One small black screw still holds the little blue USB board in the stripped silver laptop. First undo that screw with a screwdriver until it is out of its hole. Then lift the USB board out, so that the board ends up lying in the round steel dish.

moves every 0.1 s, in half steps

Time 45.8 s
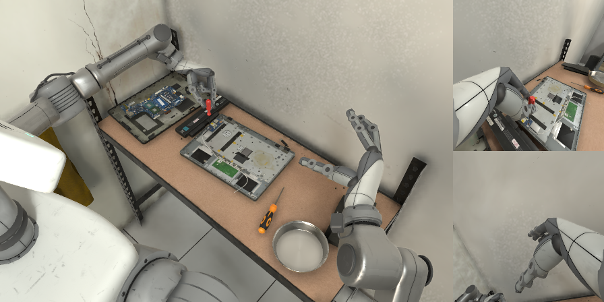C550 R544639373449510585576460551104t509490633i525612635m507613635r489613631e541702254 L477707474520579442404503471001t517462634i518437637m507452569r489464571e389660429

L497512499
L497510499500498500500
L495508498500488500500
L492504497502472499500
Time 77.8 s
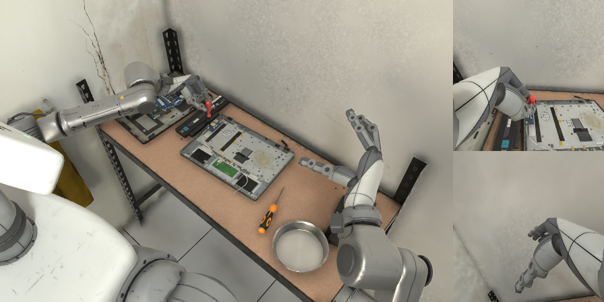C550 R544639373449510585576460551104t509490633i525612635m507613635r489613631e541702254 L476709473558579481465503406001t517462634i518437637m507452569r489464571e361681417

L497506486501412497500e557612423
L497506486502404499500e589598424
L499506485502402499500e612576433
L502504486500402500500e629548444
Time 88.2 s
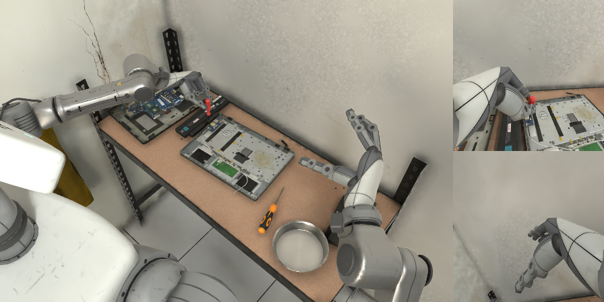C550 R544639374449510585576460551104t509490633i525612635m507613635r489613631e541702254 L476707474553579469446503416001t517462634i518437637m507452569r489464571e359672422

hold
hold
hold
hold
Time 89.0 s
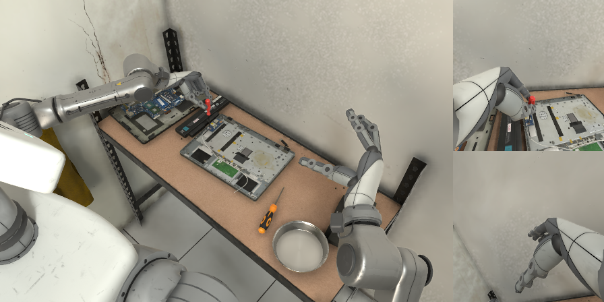C550 R544639374449510585576460551104t509490633i525612635m507613635r489613631e541702254 L476707474553579469446503416001t517462634i518437637m507452569r489464571e359672422

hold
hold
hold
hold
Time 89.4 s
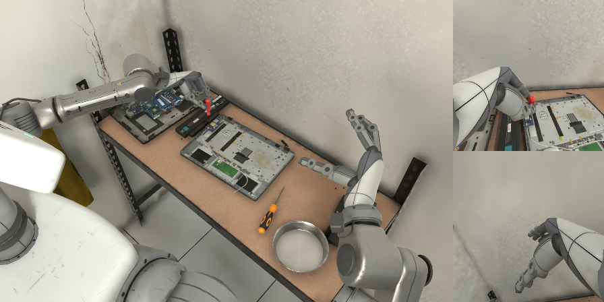C550 R544639374449510585576460551104t509490633i525612635m507613635r489613631e541702254 L476707474553579469446503416001t517462634i518437637m507452569r489464571e359672422

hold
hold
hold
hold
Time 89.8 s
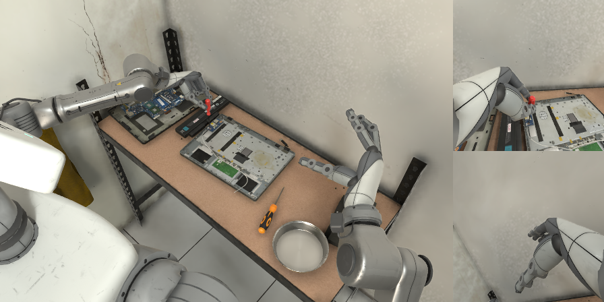C550 R544639374449510585576460551104t509490633i525612635m507613635r489613631e541702254 L476707474553579469446503416001t517462634i518437637m507452569r489464571e359672422

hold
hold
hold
L499482498
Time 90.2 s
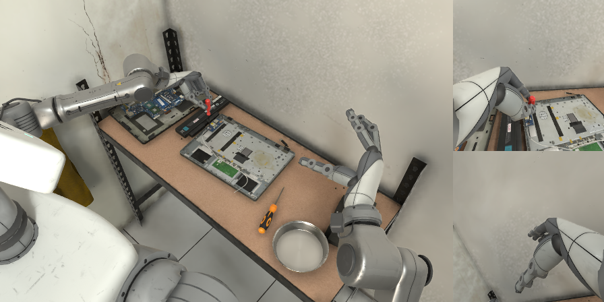C550 R544639374449510585576460551104t509490633i525612635m507613635r489613631e541702254 L476707474553579469446503416001t517462634i518437637m507452569r489464571e359672422

L501462497502500499500
L514448484508506503500
L532446470516512505500
L550464454524516508500
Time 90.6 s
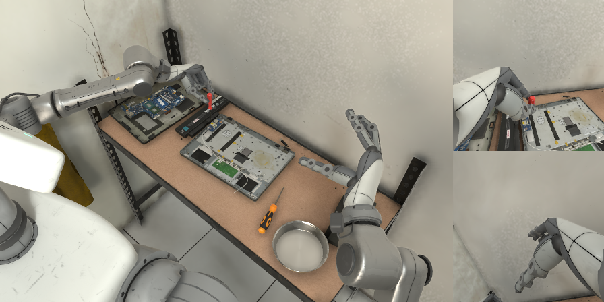C550 R544639374449510585576460551104t509490633i525612635m507613635r489613631e541702254 L479698471550581471442507419001t517462634i518437637m507452569r489464571e360669424

L559486444530518509500
L563498440531520511500
L561502439531520511500
L561504439531522511500
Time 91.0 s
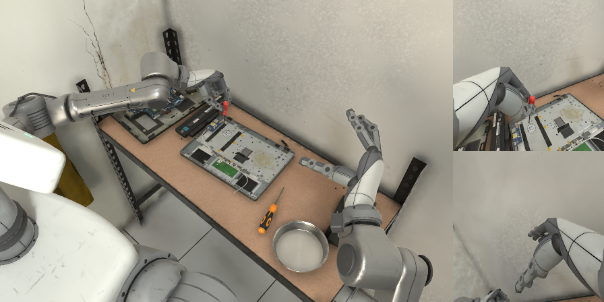C550 R544639374449510585576460551104t509490633i525612635m507613635r489613631e541702254 L492697459540590484431519431001t517462634i518437637m507452569r489464571e370671424

L559504440531522508500e551502503
L557508441531520508500
L555510440532520510500
L553512441531520511500
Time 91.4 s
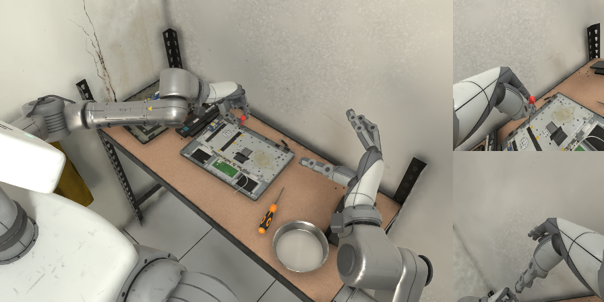C550 R544639373449510585576460551104t509490633i525612635m507613635r489613631e541702254 L504699448532595501419527448001t517462634i518437637m507452569r489464571e380672424

L554512443530522509500
L550514445530522509500
L548516446532520510500
L548518446532520510500
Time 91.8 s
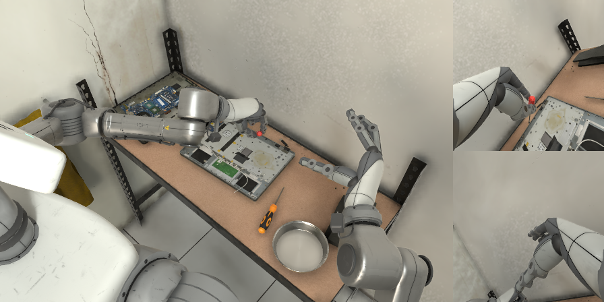C550 R544639374449510585576460551104t509490633i525612635m507613635r489613631e541702254 L515703437525595518410530468001t517462634i518437637m507452569r489464571e392673423

L548518446531520511500e556496491
L546522449530520509500e554492492
L544522450531522508500e553496488
L541522454532522510500
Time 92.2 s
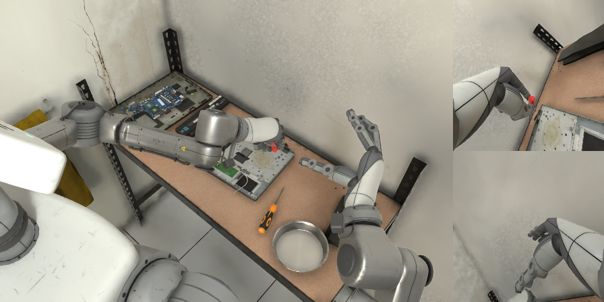C550 R544639373449510585576460551104t509490633i525612635m507613635r489613631e541702254 L526707426522590537405528489001t517462634i518437637m507452569r489464571e404672420

L541522454531520511500
L540522456530520509500
L540524456530520509500
L540524459532520510500
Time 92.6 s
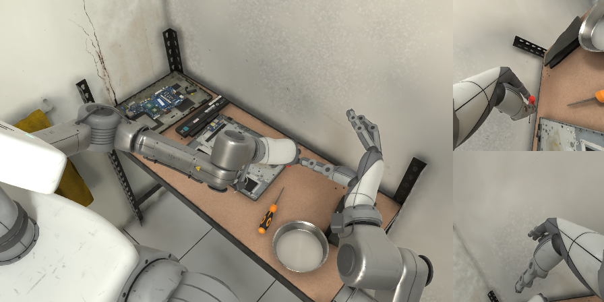C550 R544639373449510585576460551104t509490633i525612635m507613635r489613631e541702254 L535712418522582553402520509001t517462634i518437637m507452569r489464571e415672416

L537524463532522510500
L535526464531522511500
L537530467530520509500
L536546474527518509500e547502469
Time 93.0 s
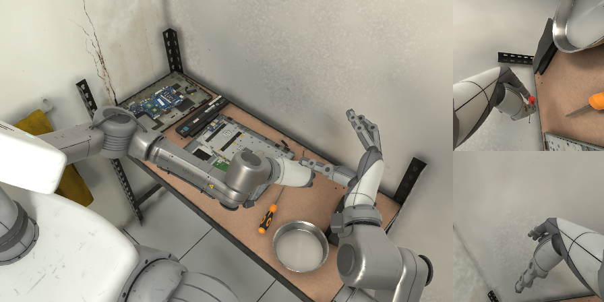C550 R544639373449510585576460551104t509490633i525612635m507613635r489613631e541702254 L544718411525569568404508528001t517462634i518437637m507452569r489464571e425672411

L532562483524516508500
L520562494514510506500
L510554502
L502540504
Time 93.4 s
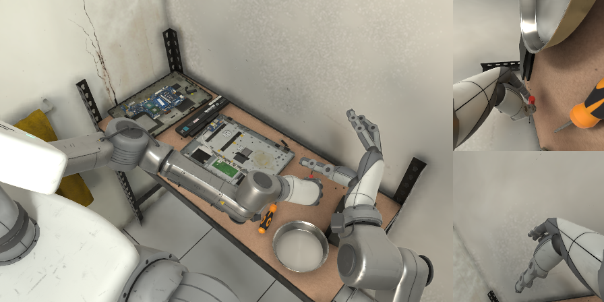C550 R544639373449510585576460551104t509490633i525612635m507613635r489613631e541702254 L549731410527562574406499535001t517462634i518437637m507452569r489464571e431676404

L498526501
L497512499
hold
hold
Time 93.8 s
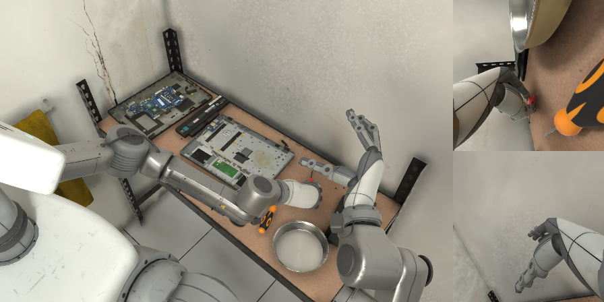C550 R544639373449510585576460551104t509490633i525612635m507613635r489613631e541702254 L550734410527562573406500535001t517462634i517437637m507452569r489464571e431678402

hold
hold
hold
hold
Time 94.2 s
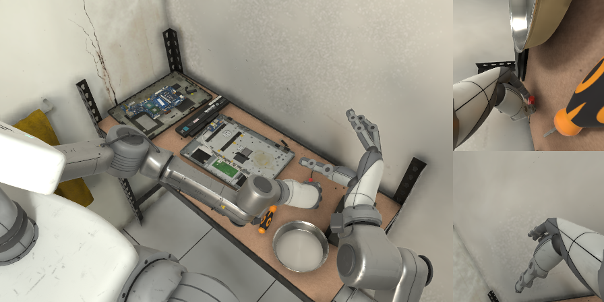C550 R544639373449510585576460551104t509490633i525612635m507613635r489613631e541702254 L550734410528562573406500535001t517462634i517437637m507452569r489464571e431678402

Lt503485495i503517494r500501501
Lt501494498i501507498
Lt500501500i500499500r500500499
Lr500499499
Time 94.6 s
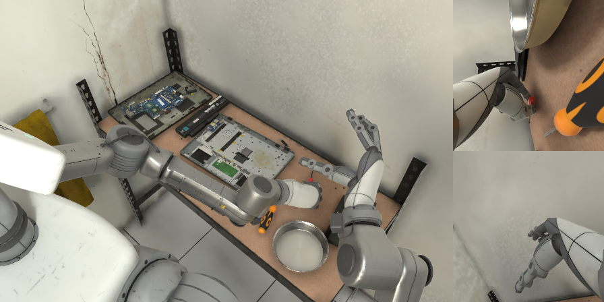C550 R544639373449510585576460551104t509490633i525612635m507613635r489613631e541702254 L550734410528562573406500535003t516464634i517437637m507452569r489464572e431678402

Li500498500
Lt500499500
Lt500501499i500496500
Lt499505499i499491499m500500502r500498500
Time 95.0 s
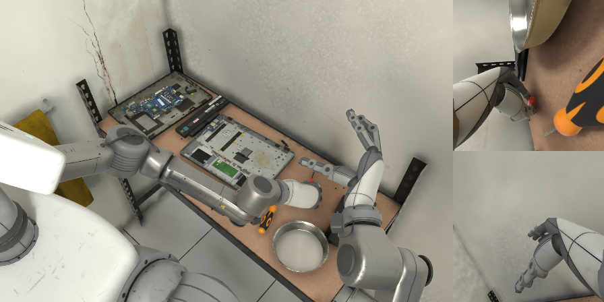C550 R544639373449510585576460551104t509490633i525612635m507613635r489613631e541702254 L550734410528562573406500535005t516465634i517436636m507452569r489463571e431678402

Lt498510500i499486499m500501505r500496500
Lt498512500i499483498r500495501
Li500485498m500500508r500496501
L497498499t499503500i500492499
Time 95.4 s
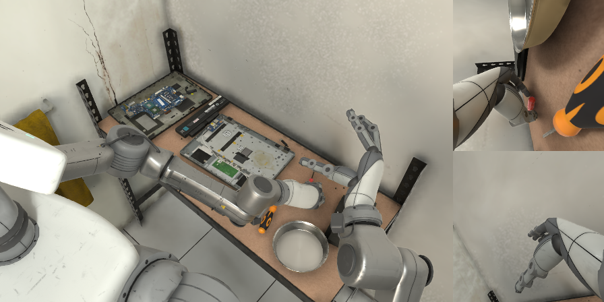C550 R544639373449510585576460551104t509490633i525612635m507613635r489613631e541702254 L550735410527563573406500535024t514477634i516419634m507453574r489458571e431678402

Lt500499500i500502501m500500506r500498500
Li500506502m500500503
Lt500498500i500506501
Li500505500
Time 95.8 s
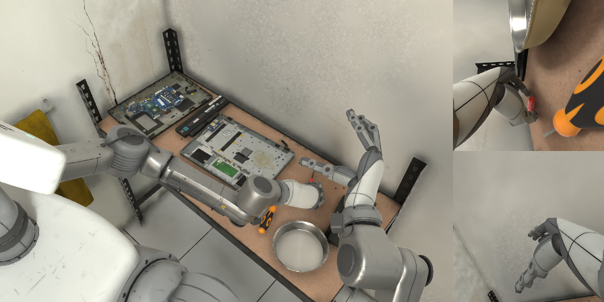C550 R544639373449510585576460551104t509490633i525612635m507613635r489613631e541702254 L550735410527563573406500535023t514476634i516420635m507453580r489457571e431678402

hold
L498492501i500503500
L497486499
L497474499i500501500
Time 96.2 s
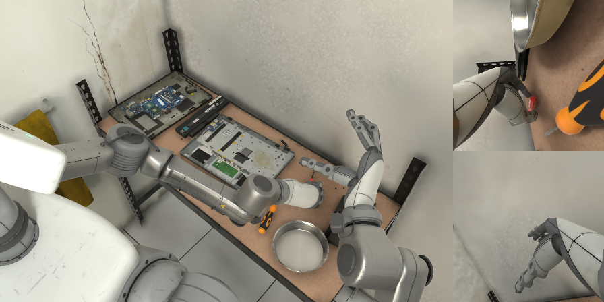C550 R544639374449510585576460551104t509490633i525612635m507613635r489613631e541702254 L549734410527563573406500535020t514475634i516424635m507453580r489457571e431678403

L497462499i500499500
L499454498i500499500e505470518
L499452498e505468518
L498466501e504478512
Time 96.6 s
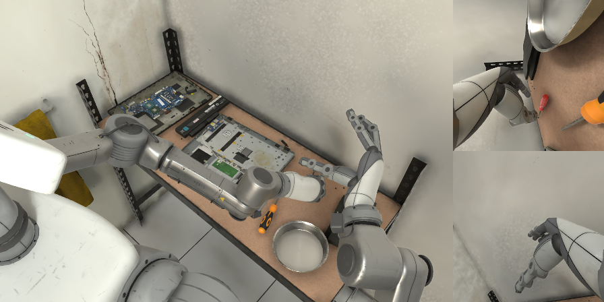C550 R544639373449510585576460551104t509490633i525612635m507613635r489613631e541702254 L550725410528562573406500535021t514475634i516423635m507453580r489457571e431672407

Le502492504
hold
hold
hold
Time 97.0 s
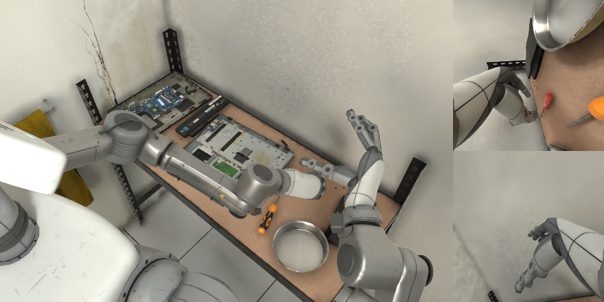C550 R544639374449510585576460551104t509490633i525612635m507613635r489613631e541702254 L549724410527563573406500535021t514475634i516423635m507453580r489457571e431671407

hold
hold
hold
hold
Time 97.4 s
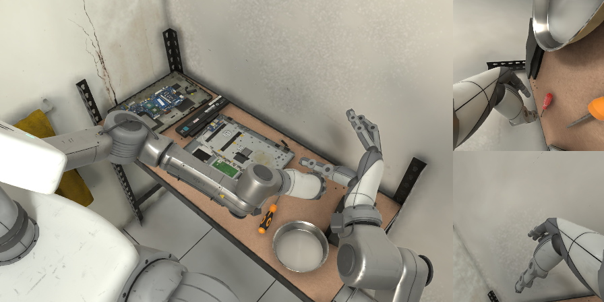C550 R544639373449510585576460551104t509490633i525612635m507613635r489613631e541702254 L549724410527563573406500535021t514475634i516423635m507453580r489457571e431671407

hold
hold
hold
Lt499504501i499495501
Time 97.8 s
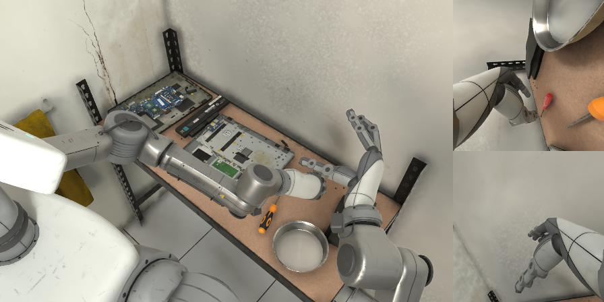C550 R544639373449510585576460551104t509490633i525612635m507613635r489613631e541702254 L549724410527563573406500535021t514475634i516423635m507453580r489457571e431671407

Lt497514502i499483502
Lt496526501i500472500
Lt496528499i501472498
Lt497522497i501481497
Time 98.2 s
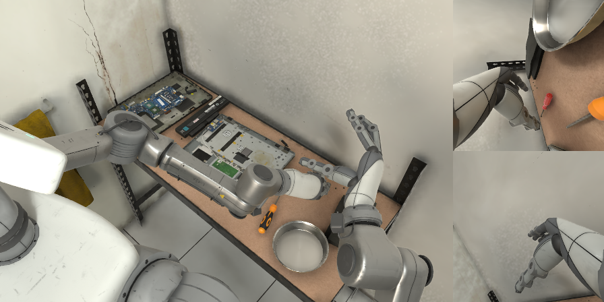C550 R544639373449510585576460551104t509490633i525612635m507613635r489613631e541702254 L549724410527563573406500535058t510499636i516396636m507453580r489457571e431671407

hold
hold
hold
hold
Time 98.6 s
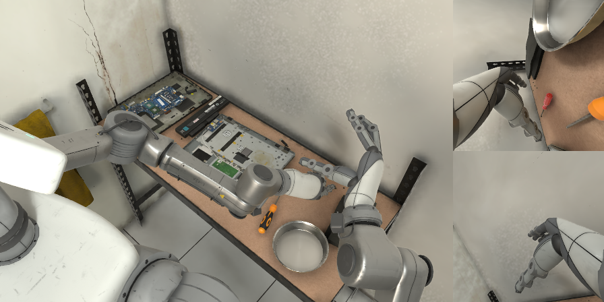C550 R544639373449510585576460551104t509490633i525612635m507613635r489613631e541702254 L549724410527563573406500535073t509510633i516388634m507453580r489457571e431671407

hold
hold
L490496507496496497500t500496501i500502501
L480496517494490497500t501493501i500505501
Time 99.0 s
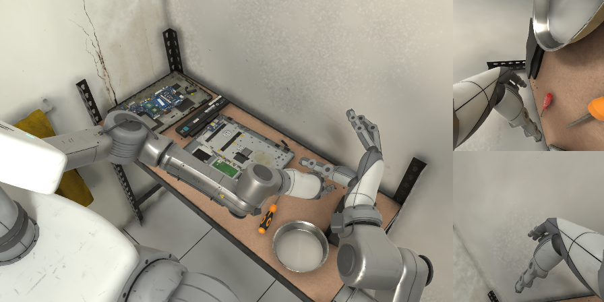C550 R544639373449510585576460551104t509490633i525612635m507613635r489613631e541702254 L549723410527563573406501534072t509509633i516388634m507453580r489457571e430672408

L468496530488484495500t502490501i500508501
L459494542484478495500t502490500i500509500
L450494551479474495500t502491500i500510500e461506520
L445492555478472493500t502491497i500510498e457506522
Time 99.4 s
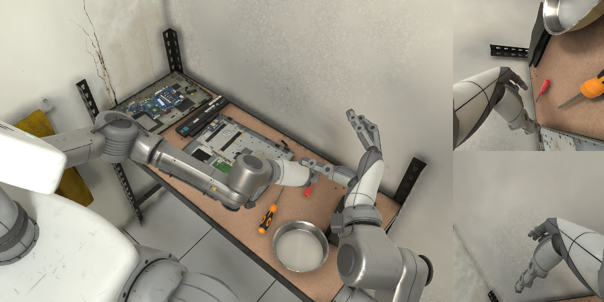C550 R544639373449510585576460551104t509490633i525612635m507613635r489613631e541702254 L541723419519571568402507519054t511497634i516400635m507453580r489457571e423674411

L445492555477470491500t502490494i500511495e456508519
L445494555477470494500t503490491i500511492
L445494558477470494500t503490490i500510490
L445494558478470493500t502490494i500509493
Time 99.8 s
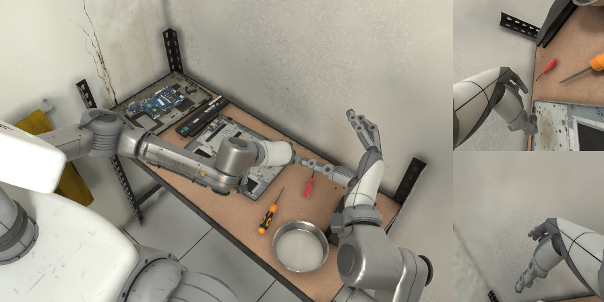C550 R544639373449510585576460551104t509490633i525612635m507613635r489613631e541702254 L529723431509581558401514496033t514484625i516415627m507453580r489457571e413675415

L444494556478470493500t500496500i500502500
L444494556478470493500t500490500i501510499m500500498r500500498
L444494556478472493500t499504500i500501499m499500500r501500500e460500514
L445494558478470493500t500502498r500500501e463496515
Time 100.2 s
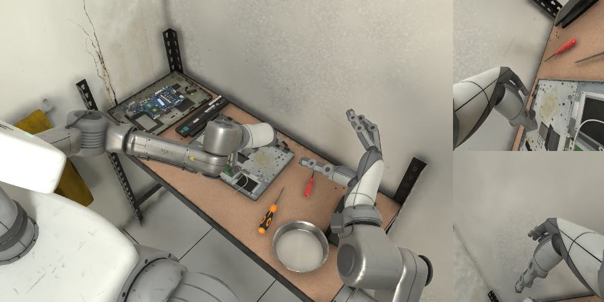C550 R544639373449510585576460551104t509490633i525612635m507613635r489613631e541702254 L517722442502589545405516472021t515476624i517424624m507453579r489457570e403677418

L445494558477470494500t500503498i500498499m500500501r500500501
L444494556477470494500t500498499
L442494557478472493500t500497500
L442494557478472493500t501491498i502511497m500500498r500500498
